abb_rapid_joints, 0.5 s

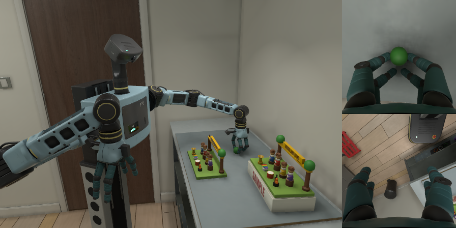R joints 118 102 -87 134 -71 115 127, 280 -370 270, 0 0 -100, 0 100 0, 112, tips 19 -66 131, 19 66 131, -19 66 131, -19 -66 131. L joints 62 64 -71 78 80 -81 -41, 502 434 35, 0 0 -100, -60 80 0, 30, tips 18 23 130, 19 -24 131, -19 -12 128, -19 12 127. Torso joints 675. Base. Camera 675 -825 652, -41 86 -30, 91 41 -5
T_ROB_R: MoveAbsJ [118.1,101.6,-86.9,134.4,-71.4,115.5,126.8], vmax, fine, tool0;
T_ROB_R: g_MoveTo 111.7;
T_ROB_R: Set_thumb [18.6,-65.9,131.1];
T_ROB_R: Set_index [18.6,65.8,131.2];
T_ROB_R: Set_middle [-18.6,65.8,131.2];
T_ROB_R: Set_ring [-18.6,-65.8,131.2];
T_ROB_L: MoveAbsJ [62.0,64.3,-70.5,77.9,79.8,-81.5,-41.0], vmax, fine, tool0;
T_ROB_L: g_MoveTo 30.2;
T_ROB_L: Set_thumb [18.2,22.8,130.5];
T_ROB_L: Set_index [18.6,-23.6,130.7];
T_ROB_L: Set_middle [-18.6,-12.2,127.5];
T_ROB_L: Set_ring [-18.6,11.6,127.4];
Set_torso [675.4];
Set_base [0.0,0.0,0.0];

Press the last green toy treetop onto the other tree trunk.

T_ROB_R: MoveAbsJ [118.2,101.8,-86.9,134.5,-71.4,115.5,126.8], vmax, fine, tool0;
T_ROB_R: Set_thumb [18.6,-65.8,131.2];
T_ROB_R: Set_index [18.6,65.7,131.2];
T_ROB_R: Set_middle [-18.6,65.7,131.2];
T_ROB_R: Set_ring [-18.6,-65.7,131.2];
T_ROB_L: MoveAbsJ [63.1,71.8,-68.1,89.8,81.9,-86.0,-28.2], vmax, fine, tool0;
T_ROB_L: g_MoveTo 14.5;
T_ROB_L: Set_thumb [18.2,6.8,125.5];
T_ROB_L: Set_index [18.6,1.4,121.7];
T_ROB_L: Set_middle [-18.6,-0.2,122.5];
T_ROB_L: Set_ring [-18.6,-0.4,122.4];
Set_base [-0.1,0.1,0.0];
